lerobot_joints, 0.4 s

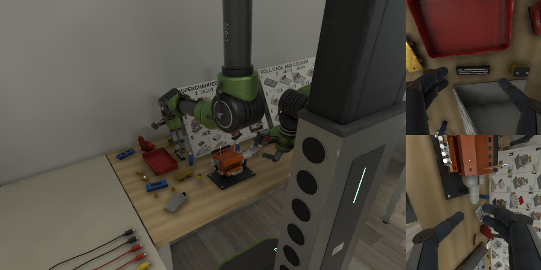R joints -99 -22 110 -6 -88 97, 155 18 906, 71 4 -70, 70 2 71, 30, tips 0 -24 146, 12 23 146, -12 22 146. L joints 7 -11 93 20 -45 156, 444 223 841, -1 -9 -100, 99 -17 1, 86, tips 0 52 145, 12 -51 146, -12 -51 146. Torso joints 782. Base. Camera -440 581 1421, 76 -42 -50, -49 -87 -3
{"right_j1.pos": -98.7, "right_j2.pos": -22.1, "right_j3.pos": 110.2, "right_j4.pos": -5.5, "right_j5.pos": -88.1, "right_j6.pos": 96.6, "right_grip.pos": 24, "right_thumb_x.pos": 0.0, "right_thumb_y.pos": -24.1, "right_thumb_z.pos": 145.6, "right_index_x.pos": 11.5, "right_index_y.pos": 23.0, "right_index_z.pos": 146.4, "right_middle_x.pos": -11.5, "right_middle_y.pos": 22.5, "right_middle_z.pos": 146.4, "left_j1.pos": 6.6, "left_j2.pos": -11.3, "left_j3.pos": 93.1, "left_j4.pos": 20.4, "left_j5.pos": -45.1, "left_j6.pos": 156.1, "left_grip.pos": 68, "left_thumb_x.pos": 0.0, "left_thumb_y.pos": 52.1, "left_thumb_z.pos": 145.2, "left_index_x.pos": 11.5, "left_index_y.pos": -50.5, "left_index_z.pos": 146.5, "left_middle_x.pos": -11.5, "left_middle_y.pos": -50.6, "left_middle_z.pos": 146.5, "t1.pos": 782.0, "forward.pos": 0.0, "left.pos": 0.0, "turn_left.pos": 0.0}

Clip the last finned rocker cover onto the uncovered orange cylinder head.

{"right_j1.pos": -98.7, "right_j2.pos": -22.1, "right_j3.pos": 110.2, "right_j4.pos": -5.5, "right_j5.pos": -88.1, "right_j6.pos": 96.6, "right_grip.pos": 23, "right_thumb_x.pos": 0.0, "right_thumb_y.pos": -24.1, "right_thumb_z.pos": 145.6, "right_index_x.pos": 11.5, "right_index_y.pos": 22.5, "right_index_z.pos": 146.3, "right_middle_x.pos": -11.5, "right_middle_y.pos": 22.6, "right_middle_z.pos": 146.3, "left_j1.pos": 6.5, "left_j2.pos": -9.5, "left_j3.pos": 84.5, "left_j4.pos": 23.2, "left_j5.pos": -38.8, "left_j6.pos": 152.4, "left_grip.pos": 68, "left_thumb_x.pos": 0.0, "left_thumb_y.pos": 52.5, "left_thumb_z.pos": 145.7, "left_index_x.pos": 11.5, "left_index_y.pos": -50.8, "left_index_z.pos": 146.5, "left_middle_x.pos": -11.5, "left_middle_y.pos": -50.9, "left_middle_z.pos": 146.5, "t1.pos": 782.0, "forward.pos": 0.1, "left.pos": 0.0, "turn_left.pos": 0.0}
